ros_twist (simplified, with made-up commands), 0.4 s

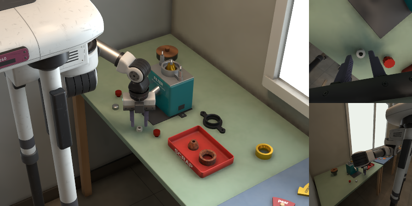R 507 88 35, 0 0 -100, 86 -51 0, 36. Base. Camera -245 -1120 1212, 44 66 -61, 83 -55 2

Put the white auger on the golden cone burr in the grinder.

twist: {linear: {x: 0.000, y: 0.000, z: -0.039}, angular: {x: 0.00, y: 0.00, z: 0.00}}
gripper: {position: 0.036}
cmd_vel: {linear: {x: 0.000, y: 0.000}, angular: {z: 0.000}}
